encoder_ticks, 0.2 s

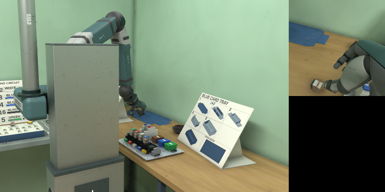R joints 63 55 116 -37 45, 339 -481 121, 51 -7 -86, -13 -99 0, 19, tips 16 23 125, 15 71 125, 7 44 74. Torso joints 789. Base. Camera -1087 377 556, 83 -53 -19, -54 -84 2
2770,2673,3363,1625,2555,19,16,23,125,15,71,125,7,44,74,789,0,0,2048

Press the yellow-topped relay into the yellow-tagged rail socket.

2756,2747,3305,1601,2575,19,15,22,124,15,70,125,7,44,74,789,0,0,2048
